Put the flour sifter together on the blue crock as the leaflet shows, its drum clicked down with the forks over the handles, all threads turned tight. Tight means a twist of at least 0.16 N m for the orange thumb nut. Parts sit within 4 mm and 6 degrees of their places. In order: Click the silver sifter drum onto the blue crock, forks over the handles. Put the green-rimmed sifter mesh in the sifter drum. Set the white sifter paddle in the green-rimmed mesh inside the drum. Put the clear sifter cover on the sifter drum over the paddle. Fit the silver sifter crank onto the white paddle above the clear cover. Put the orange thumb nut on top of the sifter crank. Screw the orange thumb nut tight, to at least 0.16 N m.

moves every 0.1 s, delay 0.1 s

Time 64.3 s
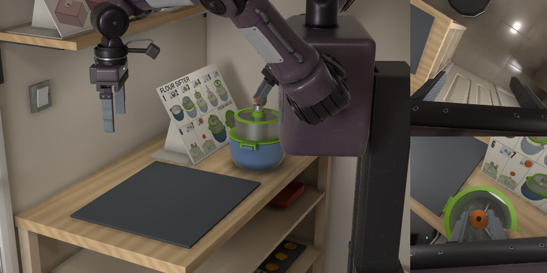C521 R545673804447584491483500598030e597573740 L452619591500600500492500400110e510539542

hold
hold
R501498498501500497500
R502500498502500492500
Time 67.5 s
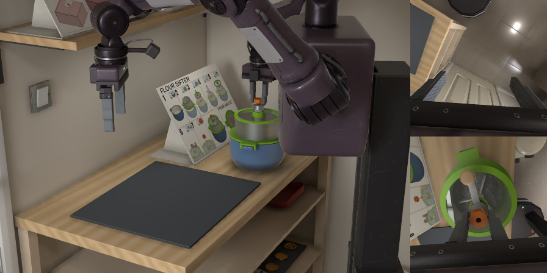C521 R547676804500600500581500442031e585577745 L452618591500600500492500400110e511539541

hold
R501498498500488500500e497503502
R501499499500460500500
R501500499500449500500
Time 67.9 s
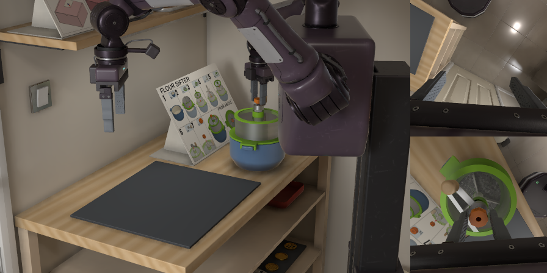C521 R547675804500600500558500419037e586579745 L452618591500600500492500400110e511539541

R502500499500446500500
R501499498500445500500
R501499498500445501500
R501498499500445501500
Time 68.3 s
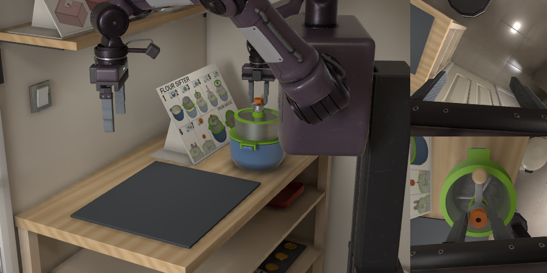C521 R547676804500600500600500496037e583574745 L452619591500600500492500400110e510539541

R501498499500445500500e492494500
R501499498500445500500
R501499499500445500500
R501499499500445500500
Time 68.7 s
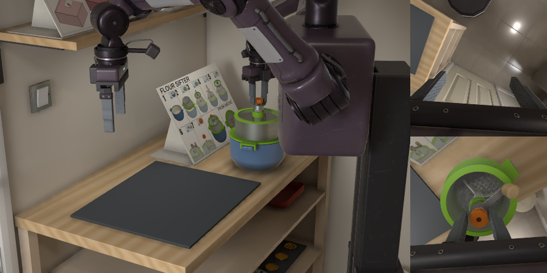C521 R547675804500600500570500571037e580569744 L452619591500600500492500400110e511539541

R502499498500445500500
R501499498500445501500
R501498499500447501490
R501499499500451500500
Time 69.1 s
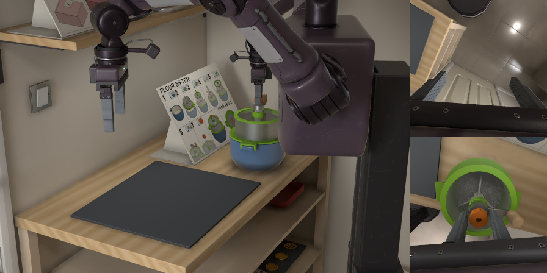C521 R547675804500600500494500600037e575564743 L452619591500600500492500400110e511539541

R501499499
R501499498500512500500
R501499499500540501500e511512504
R501499499500552501500
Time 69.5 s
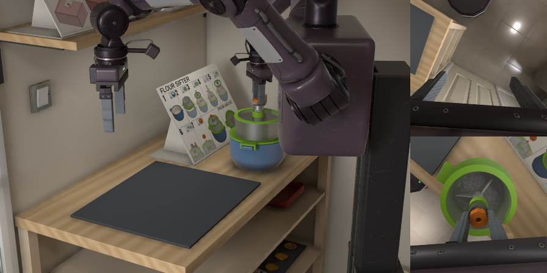C521 R547675804500600500480500598030e576564743 L452619591500600500492500400110e511539541

R501499499500555500496
R501499499500555500500
R501499498500555500500
R501499498500555500500
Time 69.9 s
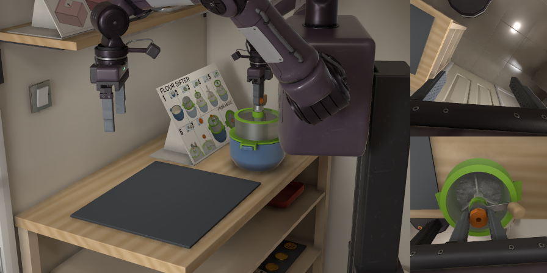C521 R547675804500600500550500587030e579568744 L452618591500600500492500400110e511539541

R501499498500555500500
R501499498500555500500
R501499498500555500500e506515503
R501499498500554500500
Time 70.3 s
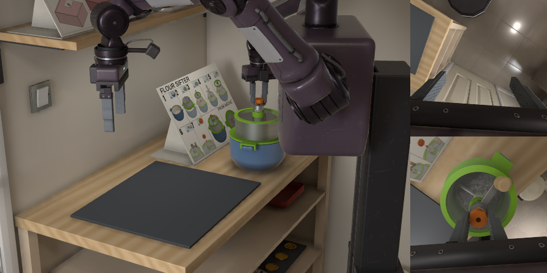C521 R547675804500600500599500511030e584574745 L452618591500600500492500400110e511539541

R501499498500555500500
R501499498500555499500
R501499498500553500510
R501499498500550500507
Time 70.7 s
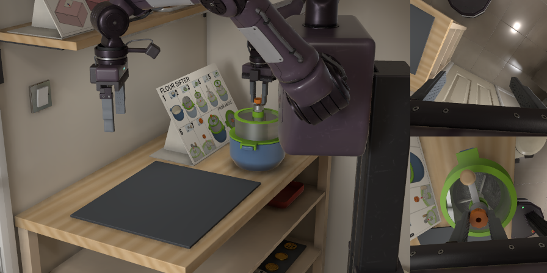C521 R547676804500600500581500442030e586578745 L452618591500600500492500400110e511539541

R501498498500537500500
R501498498500517500500
hold
hold
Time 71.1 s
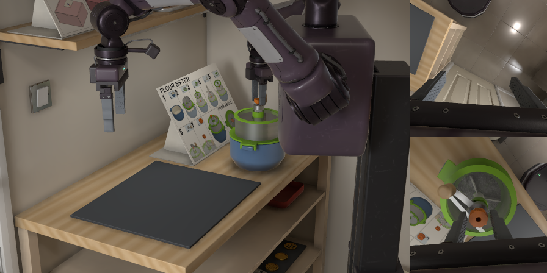C521 R547675804500600500541500409037e587579745 L452618591500600500492500400110e511539541

hold
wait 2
R501499499
R501499499500497500500
R501499498500481500500
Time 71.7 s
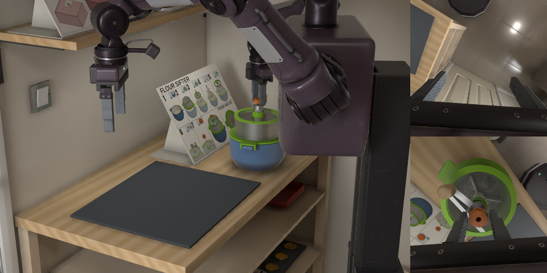C521 R547675804500600500541500409037e587580745 L452618591500600500492500400110e511539541

R501499498500462500500
R501499499500451500500e495498501
R501499499500447500500
R501499498500446500500
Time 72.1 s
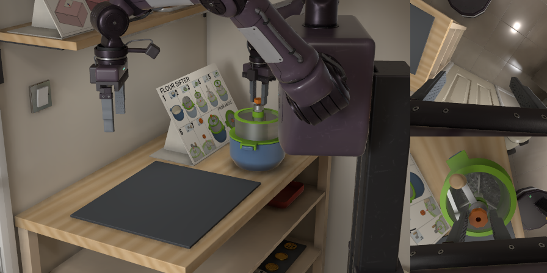C521 R547675804500600500579500438037e585578745 L452618591500600500492500400110e511539541

R502499498500445500500
R501499499500445501500
R501499499500445501500
R501499498500445500500
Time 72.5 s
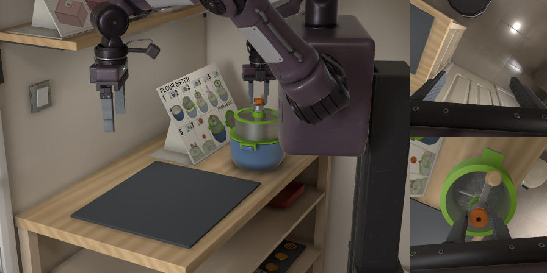C521 R547676804500600500599500517037e583574745 L452619591500600500492500400110e511539541

R501499498500445500500
R501498499500445501500
R501498499500445501500
R501499499500446500500e490493499
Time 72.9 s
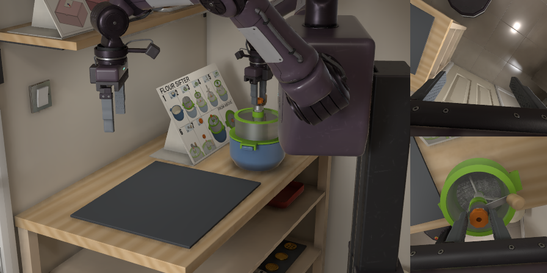C521 R547675804500600500554500584037e579568744 L452619591500600500492500400110e511539541

R501499499500446500490
R501499499500449500500
R502499498500459500500
R501499498500493501500
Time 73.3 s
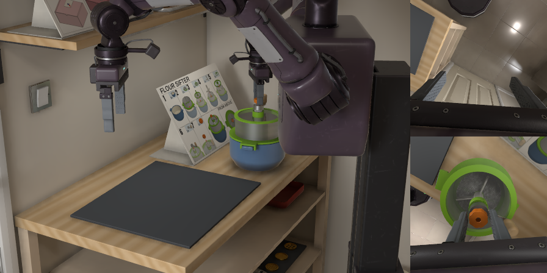C521 R547675804501600500476500597037e575564743 L452618591500600500492500400110e511539541

R501499499500528501500
R501499499500547500500
R502499499501553500500
R501499499501555500496
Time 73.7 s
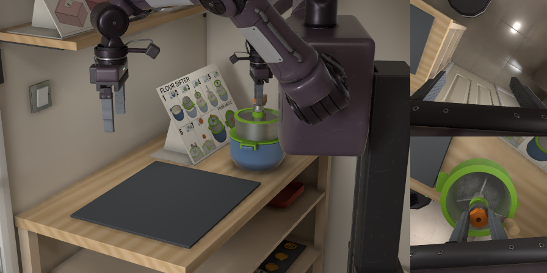C521 R547675804500600500510500599031e578566744 L452618591500600500492500400110e511539541

R501499498500555500500e510516504
R501499498500555500500
R501499498500555500500
R501499498500555500500
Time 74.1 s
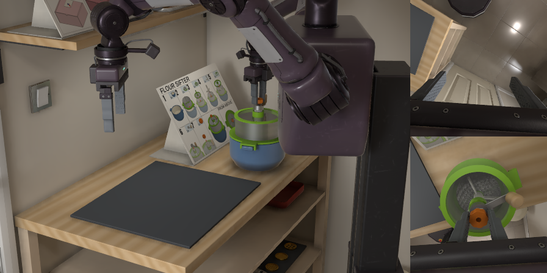C521 R547676804500600500574500567031e581571744 L452619591500600500492500400110e511539541

R501498498500555500500
R501498498500555500500
R501498498500555500500
R501498498500555500500
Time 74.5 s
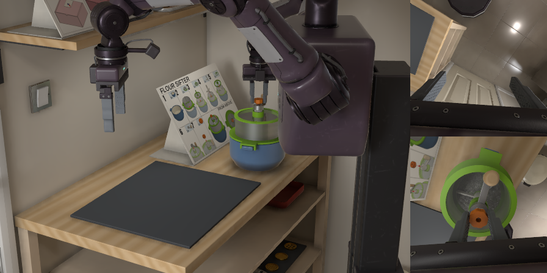C521 R547676804500600500599500490031e584575745 L452618591500600500492500400110e511539541

R501498498500554500510
R501498498500551500506
R501498498500541500500e502512502
R500498498500508500500
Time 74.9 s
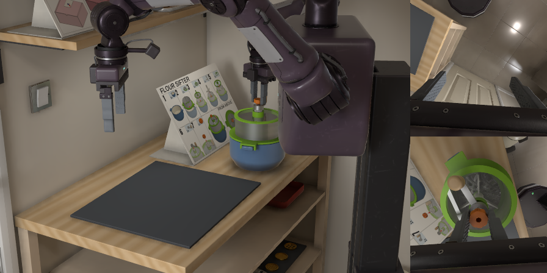C521 R547676804500600500555500417031e587580745 L452618591500600500492500400110e511539541

R501498498500472500500
R502499499500453499500
R501500499500447500500
R501500499500445500500
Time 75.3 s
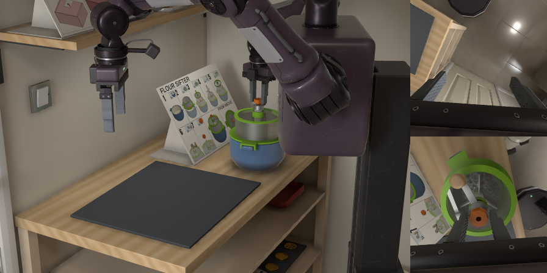C521 R547675804500600500578500438037e586578745 L452618591500600500492500400110e511539541

R501499498500445500500
R501498498500445500500
R502498499500445501500
R501499499500445501500
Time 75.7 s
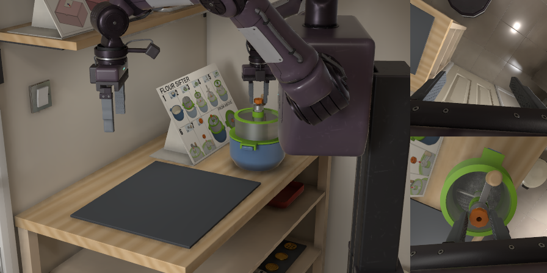C521 R547675804501600500596500527037e582572745 L452619591500600500492500400110e511539541

R501500498500445500500e492494500
R501499499500445500500
R501498499500445500500
R502499498500445500500
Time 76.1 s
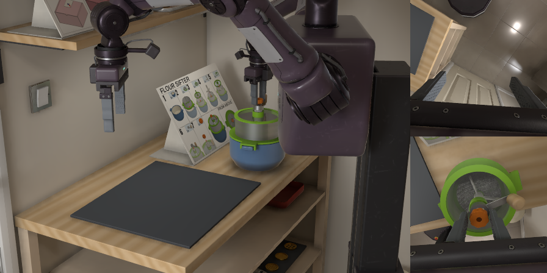C521 R547675804500600500554500584037e580569744 L452618591500600500492500400110e511539541

R501499498500446501490
R501498499500450501500
R501499499500459500500
R501499499500493500500
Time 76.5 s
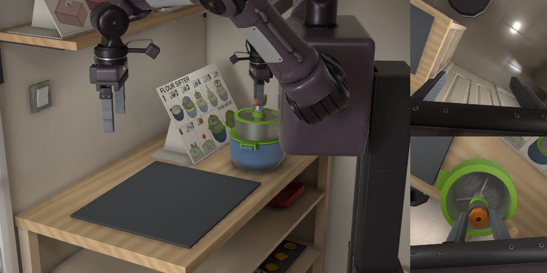C521 R547675804500600500476500597032e575564743 L452619591500600500492500400110e511539541

R501499499500528500500
R501499499500547500495e512514504
R501499499501553500500
R501499499500555500500
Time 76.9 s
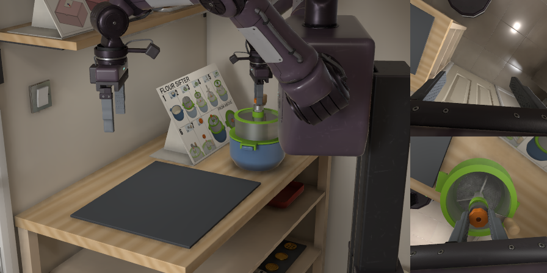C521 R547675804500600500510500599031e578567744 L452618591500600500492500400110e511539541

R501499498500555500500
R501499498501555500500
R501499498500555500500
R501499498500555500500
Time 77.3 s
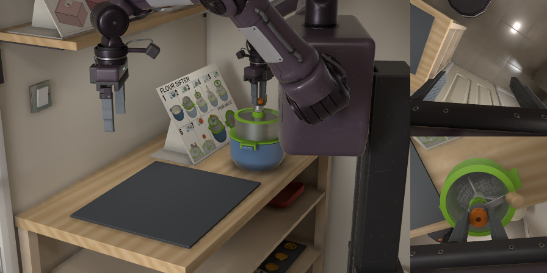C521 R547675804500600500574500567031e581571744 L452618591500600500492500400110e511539541

R501499498501555500500
R501499498500555500500
R501499498500555500500
R501498498500555500500e503514503
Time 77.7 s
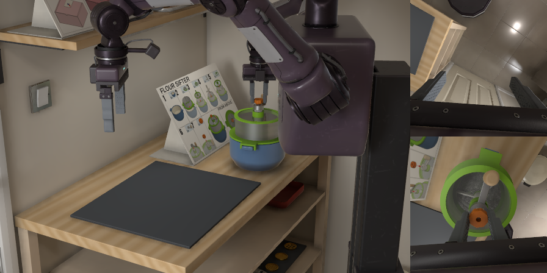C521 R547676804500600500598500480031e585576745 L452618591500600500492500400110e511539541

R501498498500554500510
R501498498500551500506
R501498498500545500500
R501498498500527500500
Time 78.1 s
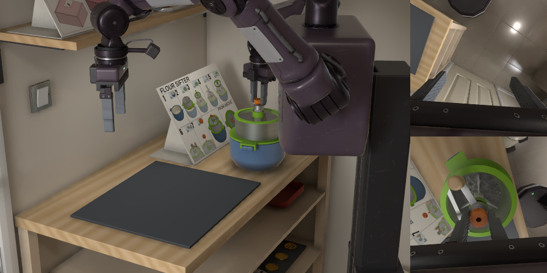C521 R547676804500600500561500421031e587579745 L452618591500600500492500400110e511539541

R501498498500509500500
hold
R501499499500500500500
hold
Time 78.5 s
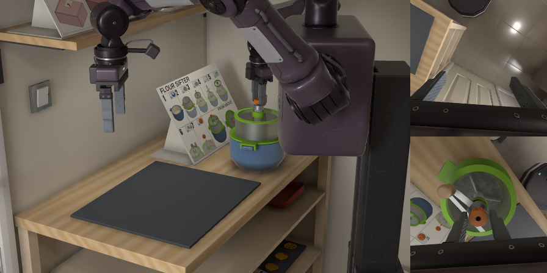C521 R547675804500600500541500409037e587580745 L452619591500600500492500400110e511539541

hold
hold
hold
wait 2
R502499498
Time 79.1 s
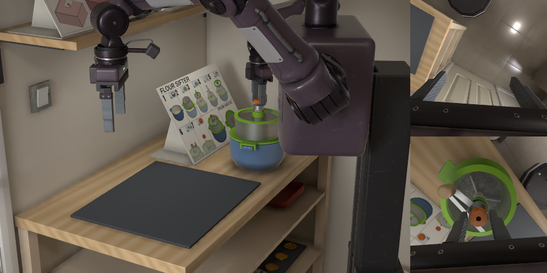C521 R547675804500600500541500409037e587580746 L452619591500600500492500400110e511539541

hold
hold
hold
R501499498500480500500
R501499498500460500500
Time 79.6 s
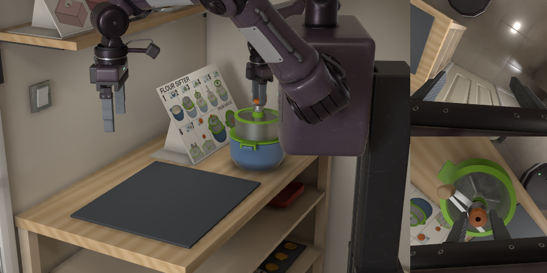C521 R547675804500600500544500410037e587579745 L452618591500600500492500400110e511539541

R501499499500451500500
R501499499500447500500e494496501
R501499498500445500500
R501499498500445500500
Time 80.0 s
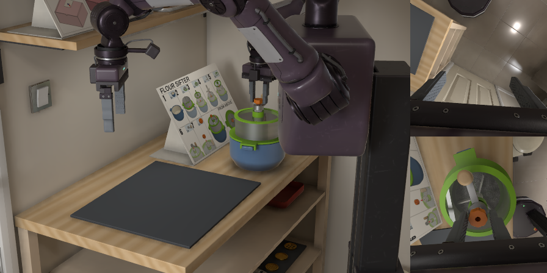C521 R547675804500600500590500456037e585577745 L452618591500600500492500400110e511539541

R501499499500445500500
R501498499500445501500
R501499498500445501500
R501499498500445500500
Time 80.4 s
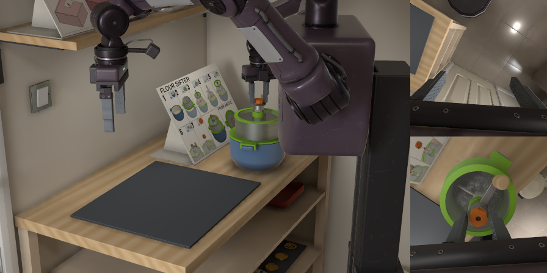C521 R547675804500600500588500547037e582571744 L452619591500600500492500400110e510539541

R502499499500446500500
R501499499500446501500e491493499
R501499499500446501500
R501498499500446500490
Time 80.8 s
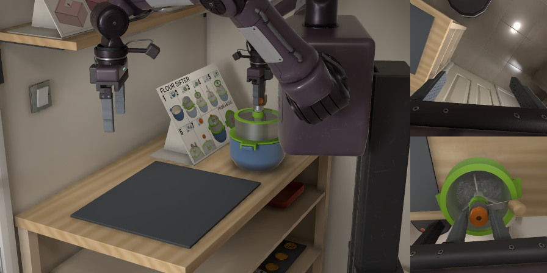C521 R547676804500600500535500594037e579568744 L452619591500600500492500400110e511539541

R501499498500448500500
R501499498500458500500
R501498499500493500500
R501499499500529500500
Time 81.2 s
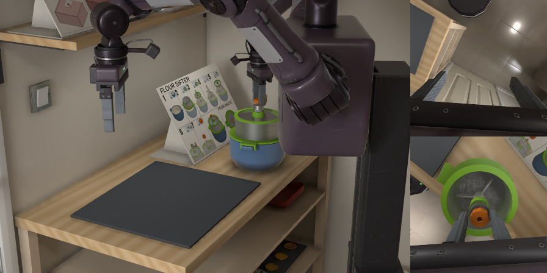C521 R547675804500600500462500593037e574563743 L452618591500600500492500400110e511539541

R502500498500547500500e512514504
R502500498500554500500
R502500498500556500496
R502499498500555500500
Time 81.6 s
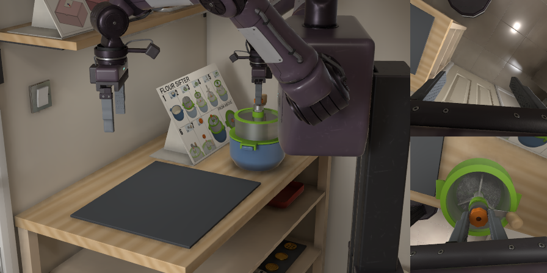C521 R547675804500600500520500598031e578567744 L452618591500600500492500400110e511539541

R502499497500555500500
R502499497500555500500
R502499497500555500500
R502499497500555500500
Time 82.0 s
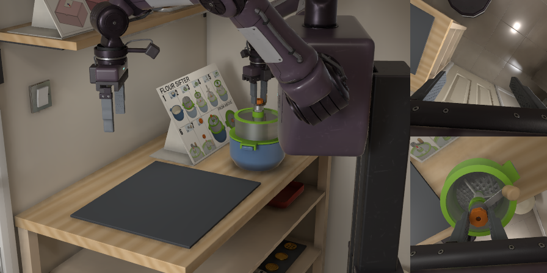C521 R547675804500600500591500541030e583573745 L452619592500600500492500400110e511539541

R502499498500555500500
R502499498500555499500
R502499498500555499500e503515503
R502499498500554500510
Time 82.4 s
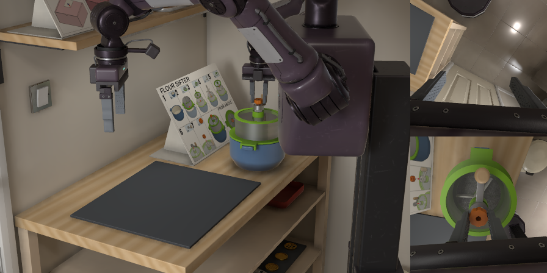C521 R547675804500600500592500460030e586577745 L452619591500600500492500400110e511539541

R502499498500551500507
R502499498500542500500
R502499498500508500500
R502499498500472500500
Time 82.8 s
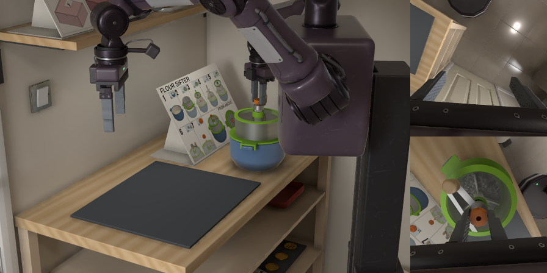C521 R547675804500600500549500413030e587580745 L452619591500600500492500400110e511539541

R502499498500452500500
R502499498500445500500
R501499499500444500500e493495501
R500499499500445500500
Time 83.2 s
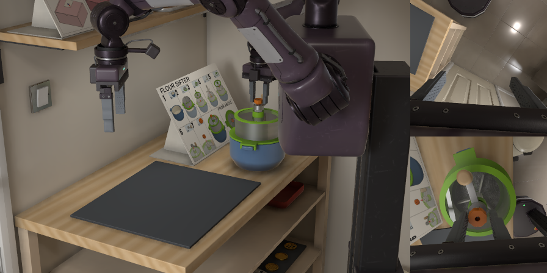C521 R547675804500600500590500456037e586577745 L452618591500600500492500400110e511539541

R500499499500445500500
R501499499500445500500
R501498499500445501500
R501499498500445501500
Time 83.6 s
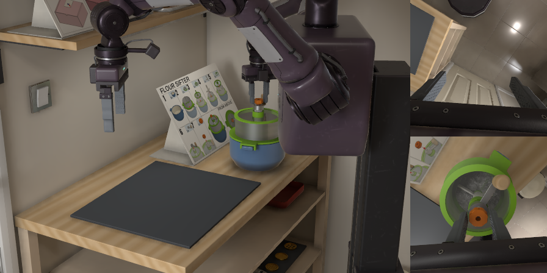C521 R547675804501600500589500546037e582572745 L452619591500600500492500400110e510539541

R502499498500445500500
R501498499500445500500
R501499499500445501500e491493499
R501499499500446501490
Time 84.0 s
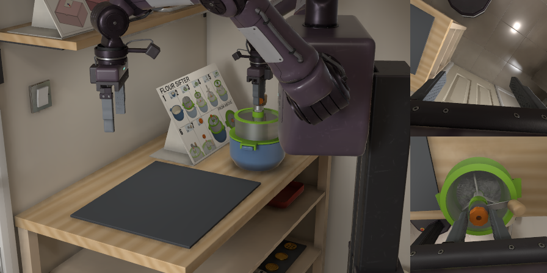C521 R547675804501600500535500594037e579568744 L452618591500600500492500400110e511539541

R501499499500449500500
R501499498500459500500
R501499498500493500500
R502499499500529500500
